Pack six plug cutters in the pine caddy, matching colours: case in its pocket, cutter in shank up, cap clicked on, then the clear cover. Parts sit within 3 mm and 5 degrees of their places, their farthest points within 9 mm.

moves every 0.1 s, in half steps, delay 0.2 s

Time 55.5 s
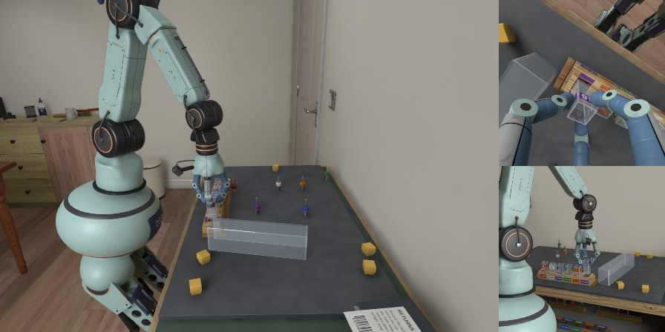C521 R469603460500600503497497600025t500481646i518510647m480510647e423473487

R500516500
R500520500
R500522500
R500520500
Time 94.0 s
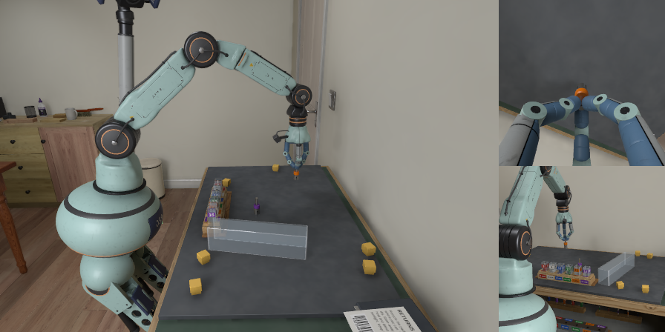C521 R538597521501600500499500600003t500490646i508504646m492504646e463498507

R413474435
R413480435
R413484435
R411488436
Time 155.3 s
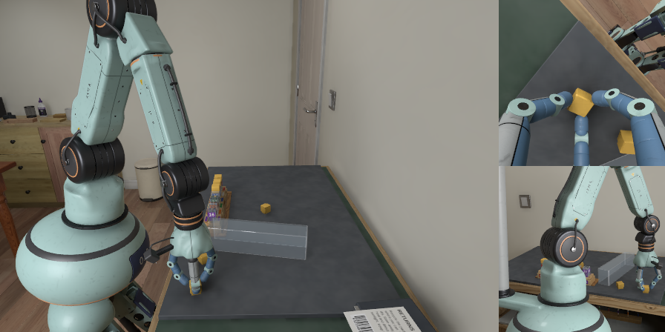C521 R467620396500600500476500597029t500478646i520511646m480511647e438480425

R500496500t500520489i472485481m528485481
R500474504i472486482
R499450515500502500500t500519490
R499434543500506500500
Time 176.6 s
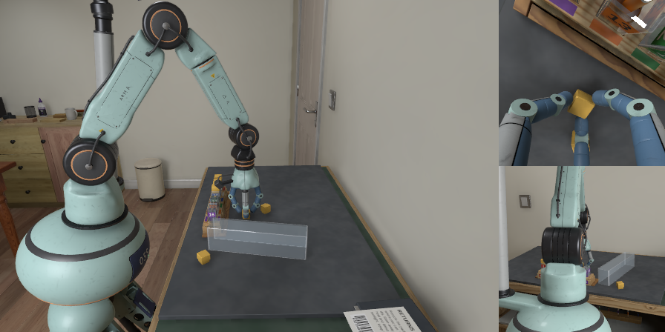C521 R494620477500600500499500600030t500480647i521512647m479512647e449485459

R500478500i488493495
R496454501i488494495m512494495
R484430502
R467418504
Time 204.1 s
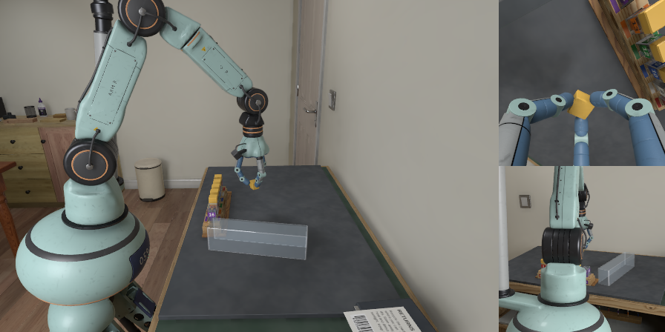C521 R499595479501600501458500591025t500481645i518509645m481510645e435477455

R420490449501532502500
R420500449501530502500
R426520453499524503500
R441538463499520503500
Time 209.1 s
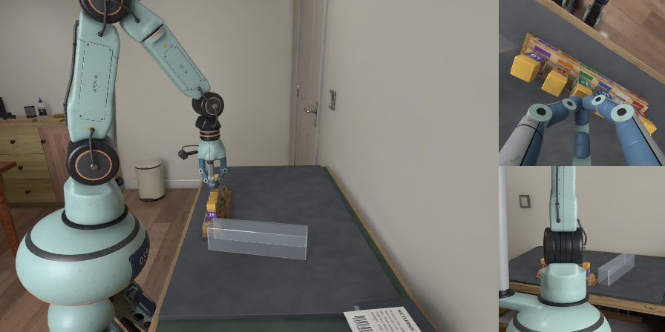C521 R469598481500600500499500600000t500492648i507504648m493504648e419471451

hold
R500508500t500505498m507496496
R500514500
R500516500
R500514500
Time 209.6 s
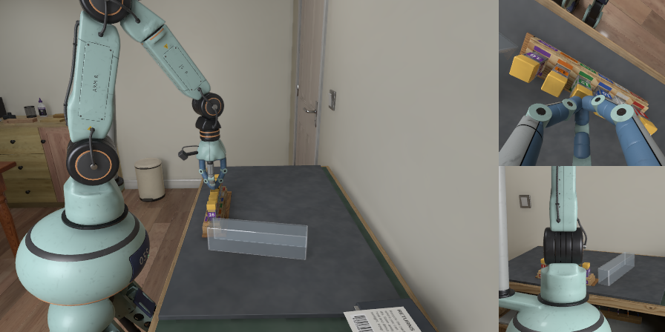C521 R468599481500600500499500600000t500493647i507504647m494504648e419471451

R499518498t500509496i489494494m512493494
R500526500t500518489i478488484m523487483
R500530500t500526482i469482473m532481472
R497532499
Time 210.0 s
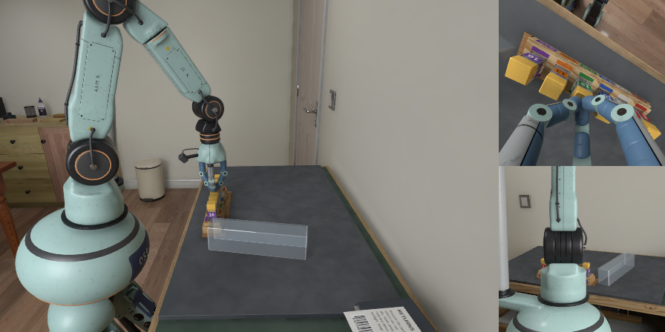C521 R469601481500600501499499600000t500493647i507504647m494504647e421471452

R497532499
hold
R497522499
R497510499
R497496499
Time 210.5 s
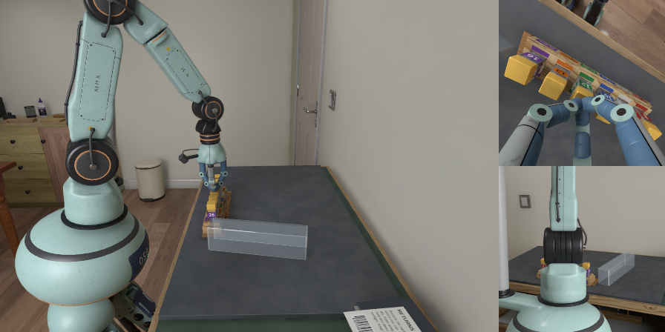C521 R469601481501600501499499600000t500495646i506503646m496504646e421471452

R497484499
R500476500m531481472
R500476500
R500486500
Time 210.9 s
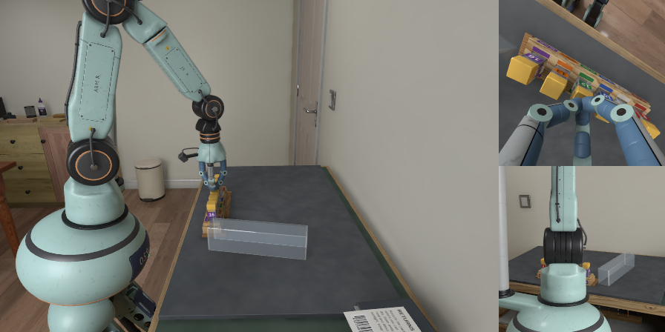C521 R468600481500600500499500600000t500495646i506503646m496504647e419471451

hold
hold
R500494489
R501488476t500518488i476486481m525485480
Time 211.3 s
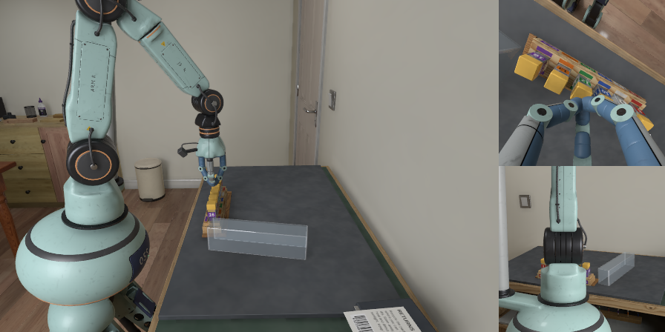C521 R468596481500600500499500600000t500495646i506503646m496504647e417470450

R500494461t500512492i484490488m518489487
R501504452t500505497i492494495m509494494
R500516461t500502499i497498498m504498498
R502524478t500502498
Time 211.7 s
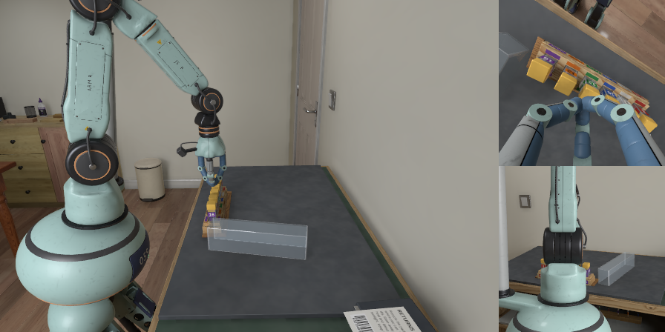C521 R469595476500600501499499600000t500494646i506503646m495504647e414470448

R501524491
R499518498i496497497m505498497
R500516500
R500516500
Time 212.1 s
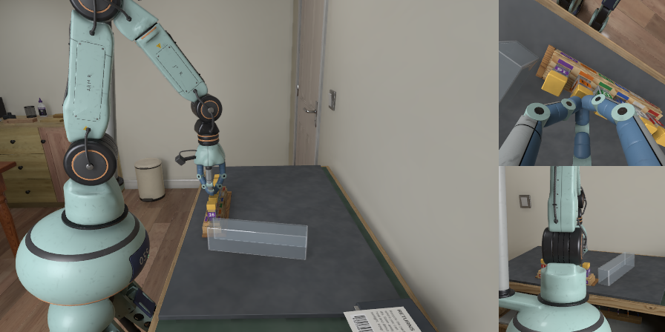C521 R469599471500600501499499600000t500492646i508503647m495504647e416470449

R500516500i496498498
R500524500t500512493i485492490m515492490
R500528500t500521487i474486480m525486480
R498530501t500525484i470484475m530483474
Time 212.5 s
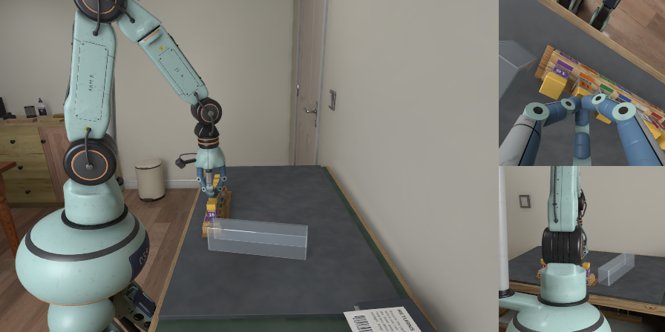C521 R469601471500600501499499600000t500492646i508503646m495503646e419471449

hold
hold
R498518501t500523486
R498508501t500499502i499501502m499499502
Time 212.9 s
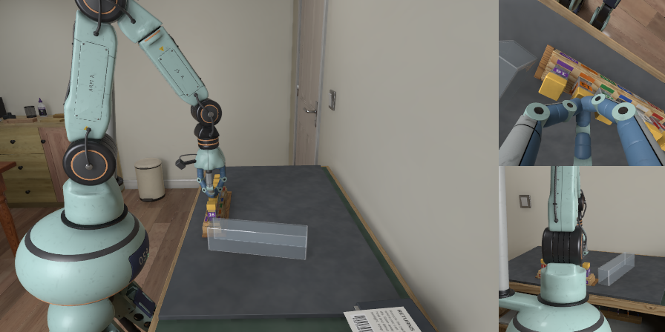C521 R469602471501600501499499600000t500495644i507502644m497504644e419471449

R498494501t500500502i498501502m500498502
R500482500t500502501i497500501
R500476500t500505497i493497496m506495496
R500476500t500516491i480489486m520487486
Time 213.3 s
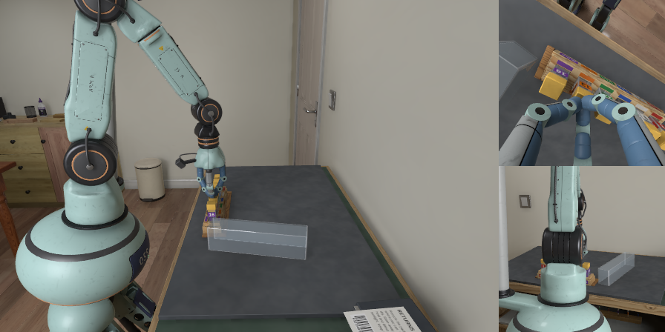C521 R469601471500600500499500600000t500492647i508503647m495505647e418471449

R500486500t500524484i470484475m529482474
Rt500526483i469483473m531481472
Rt500525483m530481472
hold
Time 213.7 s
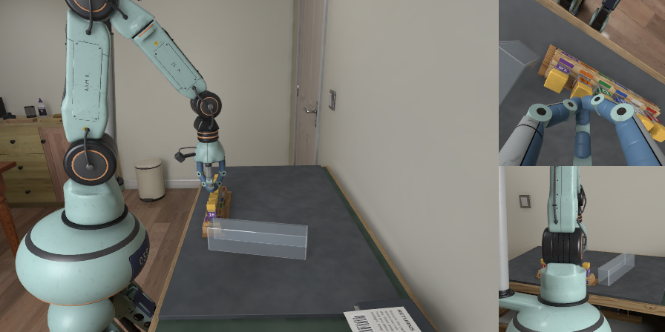C521 R469596471500600501499499600000t500494646i507502646m496504647e414470448

R499498498t500521486i472485477m527483476
R500494489t500515490i479490485m520487484
R501490476t500509494i486494491m512492491
R500494461t500502498i495499497m504497497
R501504452t500501499i496499498m503497498
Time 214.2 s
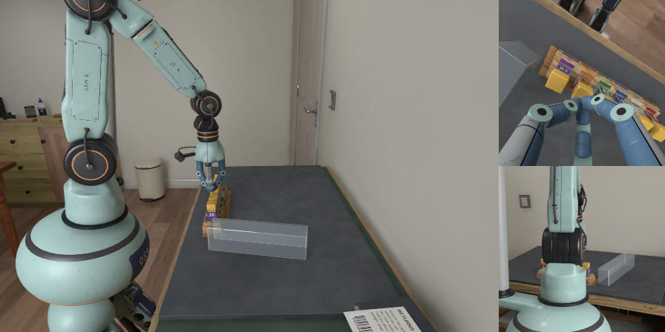C521 R469596470500600500498500600000t500495646i507503646m497504647e413470447

R501516463
R502524478
R501524491t500503498m504497497
R499520498
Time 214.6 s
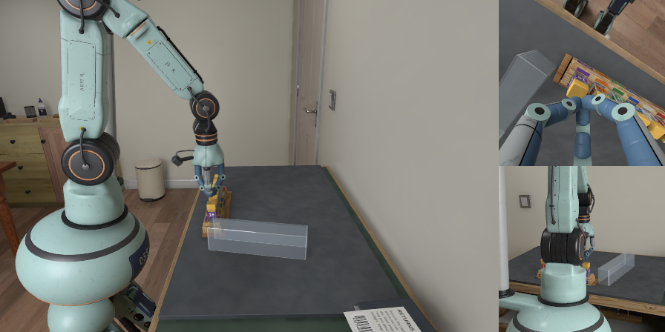C521 R469596461500600501499499600000t500492646i508503647m495505647e412469447

R498516501
R500514500
R500518500i496499498
R500524500t500507497i490496495m509494495
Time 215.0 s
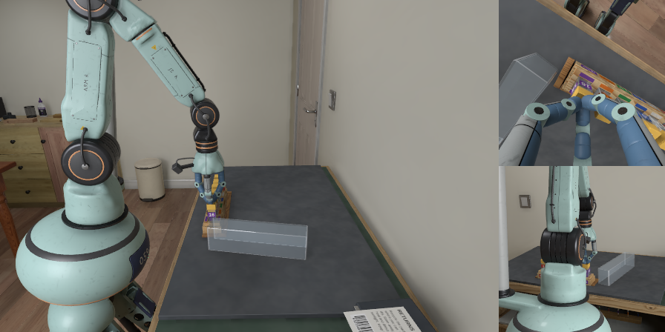C521 R469601460500600501499499600000t500492646i508503646m495504646e416470447

R500528500t500517491i479490486m520488486
R500530500t500524485i470485476m529482475
Rt500524485i470484476m529482475
hold
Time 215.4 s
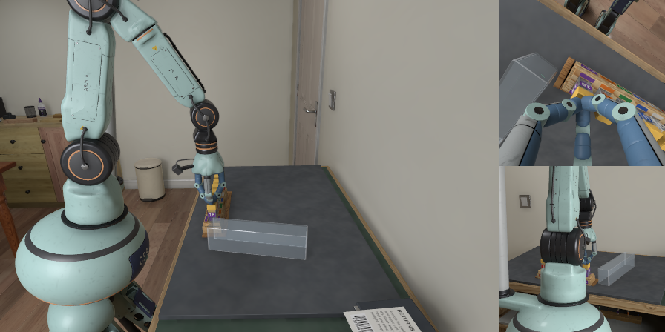C521 R469601460500600501499499600000t500494645i507502645m496504645e417470448

R500520500i470484476
R498508501m529481475
R498496501
R500482500i469484475
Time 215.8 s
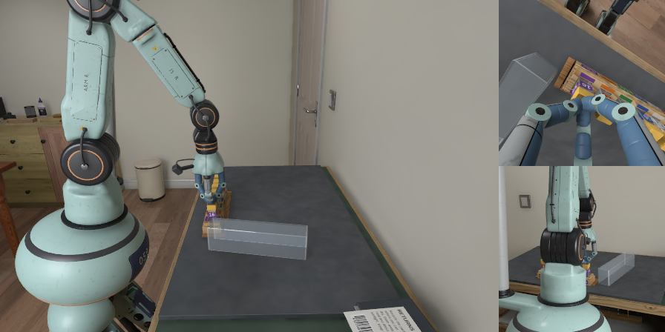C521 R469601460500600501499499600000t500495645i507502645m497505645e417470448

R500474500t500524484
R500476500i469484474m529481473
R500486500
hold
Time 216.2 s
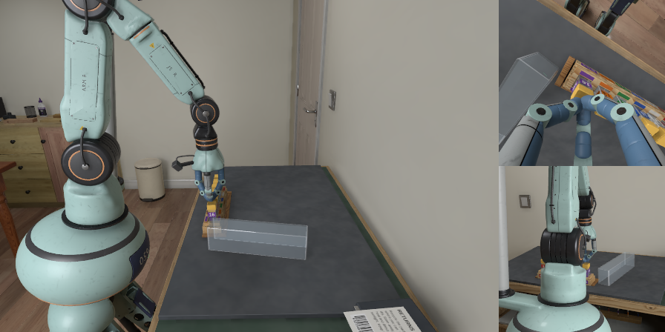C521 R469598460500600501499499600000t500495646i507502646m497504646e413470447

hold
R509496495t500523484i470485474m528481474
R519490488500502500500t500507493i484493487m513490487
R534492478500504500500t500475502i515511501m481509501
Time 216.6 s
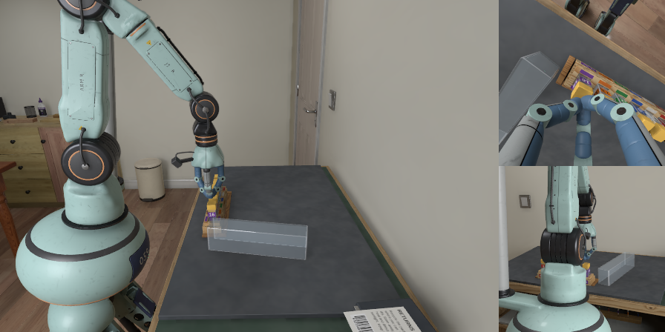C521 R469596460500600501499499600000t500495646i507502646m497504646e412469447

R549496471500506500500t500456502i536523502m463520502
R555498466498508501500m459523502
R558500463497510499500t500473499i529518500m469517500
R560502462499512498500
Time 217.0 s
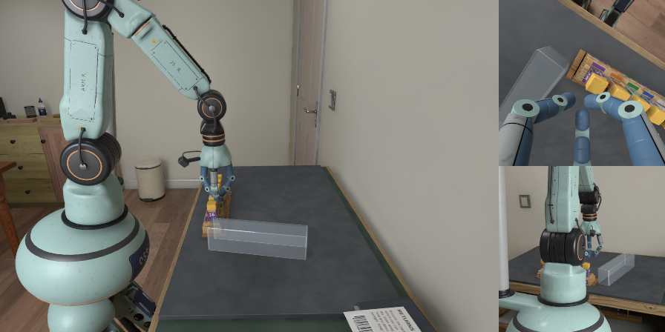C521 R476595456500600501501499600030t500472648i519510647m483511647e415470447

R560504462499512498500i507504499m494503499
R559508464500512500500
R559510464500510500500
R554516467499508498500
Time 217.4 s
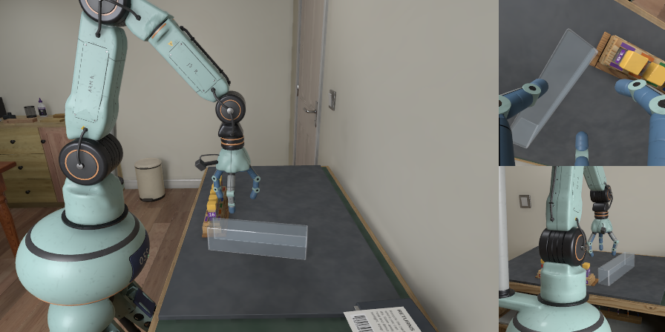C521 R489595447500600500510500600092t500446647i546527647m453527647e426473446

R546522469499506498500
R533524479499506498500
R518522491
R506512498
